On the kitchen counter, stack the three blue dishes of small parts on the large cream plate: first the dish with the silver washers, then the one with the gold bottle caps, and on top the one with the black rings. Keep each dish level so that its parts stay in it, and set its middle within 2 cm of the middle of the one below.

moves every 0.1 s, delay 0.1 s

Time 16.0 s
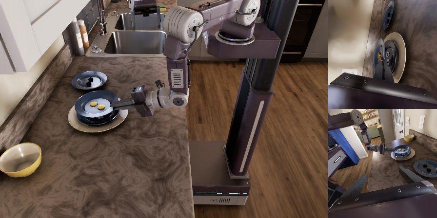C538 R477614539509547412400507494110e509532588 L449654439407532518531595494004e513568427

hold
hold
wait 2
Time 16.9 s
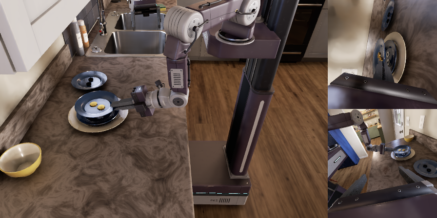C538 R477614539509547412400507494110e509532588 L449654439407532518531595494004e513568427

L499507503499500495500
L500506502498500494500
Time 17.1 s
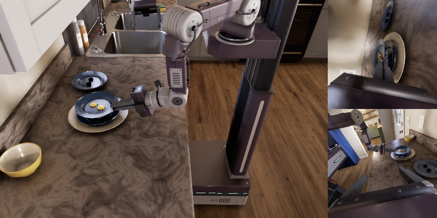C538 R477614539509547412400507494110e509532588 L448655439408534518534594494004e512568428

L501504501499500495500
L501502501499500496510
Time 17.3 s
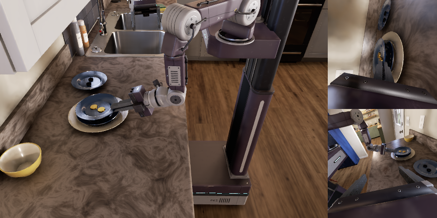C538 R477614539509547412400507494110e509532588 L448657440410539517539592493004e512567429

L501500500499500498509
L501498500500500500500
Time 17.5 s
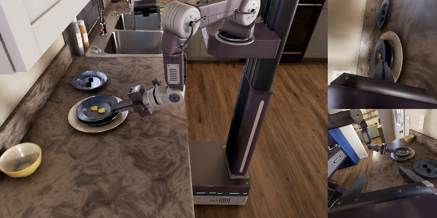C538 R477614539509547412400507494110e509532588 L448658440411543517542590492004e511565430

L502499501
hold
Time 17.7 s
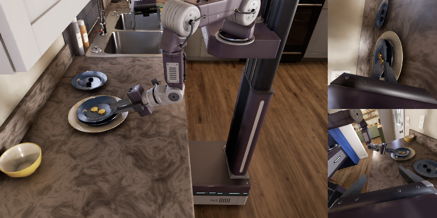C538 R477614540509547412400507494110e509532588 L448658440411543517542590492014e511565430

hold
hold
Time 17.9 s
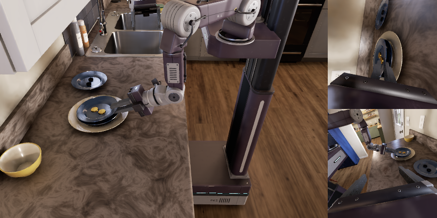C538 R477614539509547412400507494110e509532588 L448658440411543517542590492013e511565430

hold
hold
L501499500498500493500
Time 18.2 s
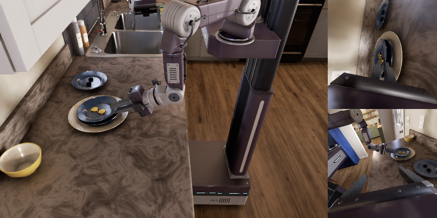C538 R477614539509547412400507494110e509532588 L448658440411543517542590492013e511565430

L501499500497500486500
L502498501496500482500
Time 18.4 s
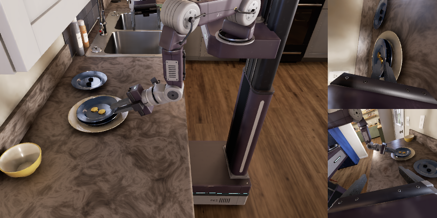C538 R477614539509547412400507494110e509532588 L448658440414549516548587491013e511563431

L503498501496500481500
L504498500497500483500
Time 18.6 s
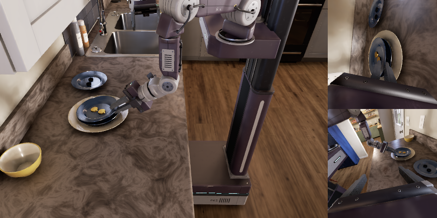C538 R477614539509547412400507494110e509532588 L448658440422560515559580489013e510556434

L506499500498500487500
L509499498498500492500
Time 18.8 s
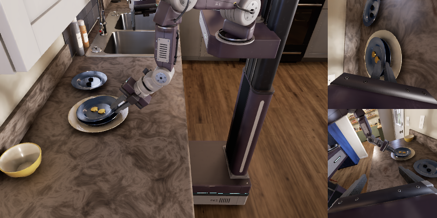C538 R477614540509547412400507494110e509532588 L449658440429569514568572487013e509549438

L513498498499500495500
L518495497
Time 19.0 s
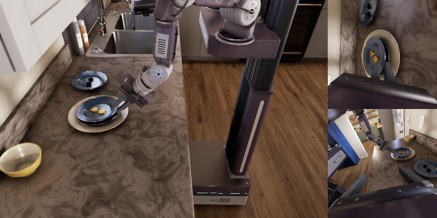C538 R477614540509547412400507494110e509532588 L451658439433573513572568486013e509547439

L522491497500500499500
L523484502499501499500
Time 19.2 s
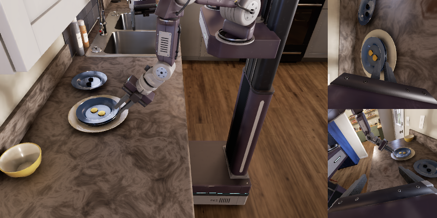C538 R477614539509547412400507494110e509532588 L455657439434574513573567487013e511545438

L518477510499502499507
L504479527499504497500
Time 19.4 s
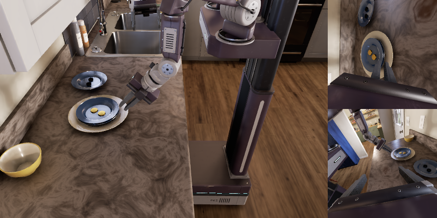C538 R477614539509547412400507494110e509532588 L460653439435575513573566485013e513541437

L489485544500505496500
L480492552500506497500
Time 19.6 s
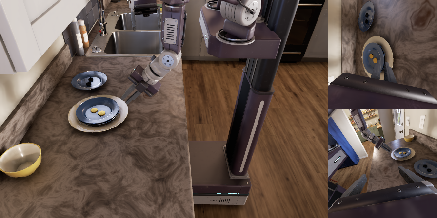C538 R477613539509547412400507494110e509532588 L459649446437576514574565483013e514536441

L477497553500506499500
L475500551501507503500
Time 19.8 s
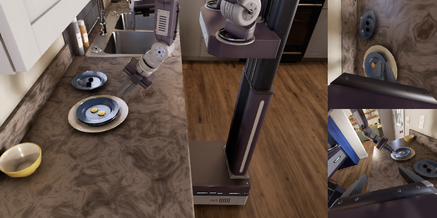C538 R477614540509547412400507494110e509532588 L454648457439578517575563480019e511533450

L475502550502507506500
L474505548503506508500
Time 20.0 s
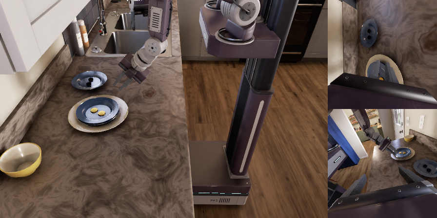C538 R477614540509547412400507494110e509532588 L449648468438576520572565477020e507534457

L474508547504506511500
L474512543505506513500
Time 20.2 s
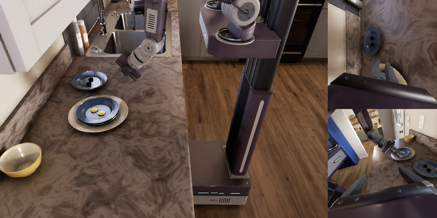C538 R477614540509547412400507494110e509531588 L443650478435572524567569475020e504538463

L476514537506505513500
L482513526505504510500
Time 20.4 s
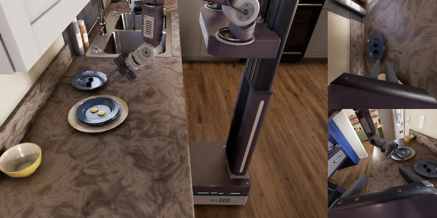C538 R477614540509547412400507494110e509531588 L437653487430565529560576475020e500544467

L489510515503503507500
L496505506502502504500
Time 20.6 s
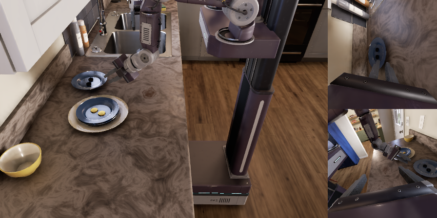C538 R477614540509547412400507494110e509531588 L433656492427560533554580476020e497552470

L500501501
hold
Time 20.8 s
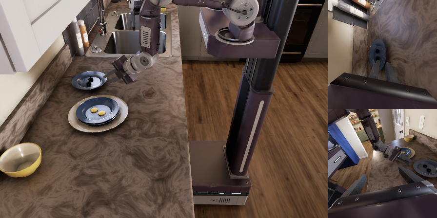C538 R477614540509547412400507494110e509531588 L433657493426558534552582476020e496555470

hold
hold
hold
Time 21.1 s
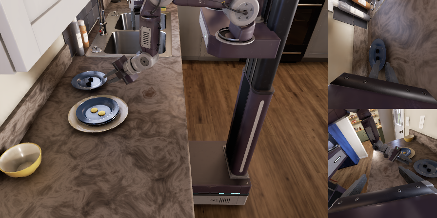C538 R477614540509547412400507494110e509531588 L433657493426557535552582476020e496555470

hold
L501500499
hold
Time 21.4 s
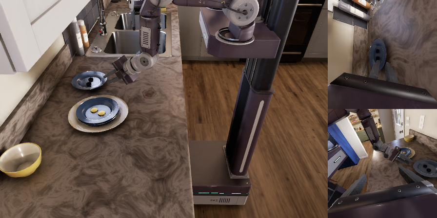C538 R477614540509547412400507494110e509532588 L433657493426557535552582476020e496555470

hold
hold
L499505501503500506500
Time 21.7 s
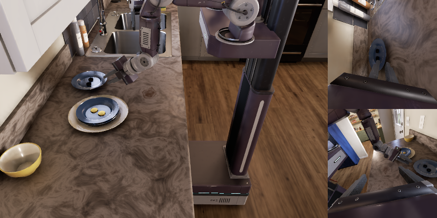C538 R477614540509547412400507494110e509532588 L432657492426557535552582476020e496555470

L496510502505500512500
L492513503506499514500
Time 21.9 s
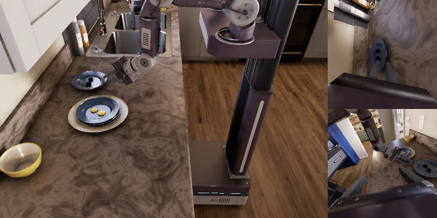C538 R477614540509547412400507494110e509531588 L432658493424555535550584477020e495558469

L488513504506499512500
L486510506504500508500
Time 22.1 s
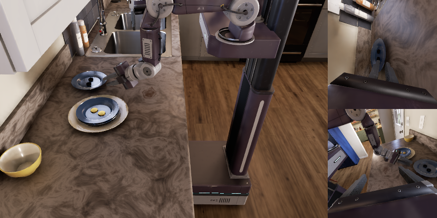C538 R477614540509547412400507494110e509531588 L430661493419545537541589481020e494567469

L486505508502500505500
L487502507
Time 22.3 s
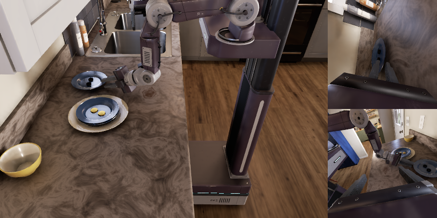C538 R477614540509547412400507494110e509531588 L427663494416539539535592484020e494574469

L490500506
L495500503500500500500
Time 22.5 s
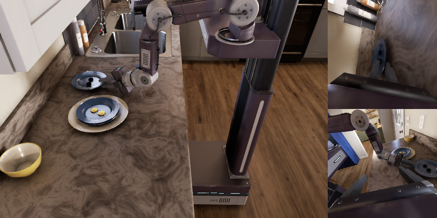C538 R477614540509547412400507494110e509531588 L424664496415537539533593485020e494577471

hold
hold
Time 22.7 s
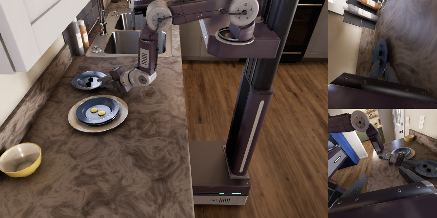C538 R477614540509547412400507494110e509531588 L422664497415537539533593485020e494577471

L501498499500500500480
hold
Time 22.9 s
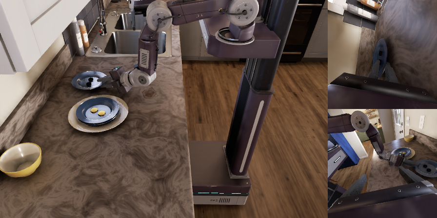C538 R477614540509547412400507494110e509531588 L422664497415537539533593485020e494577471

L501499500
hold
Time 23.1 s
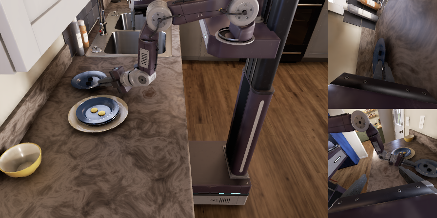C538 R477614540509547412400507494110e509531588 L422664497416537539533593485004e494577471

hold
hold
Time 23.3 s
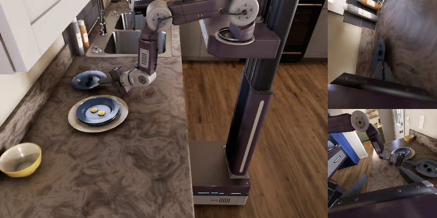C538 R477614540509547412400507494110e509531588 L422664497416537539533593485004e494577471

L501490500501500501500
L501481499501500502500
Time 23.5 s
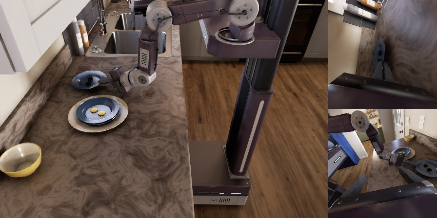C538 R477614540509547412400507494110e509531588 L422664497416537539533593485004e494577471

L502475496502500504500
L505475491502499505500
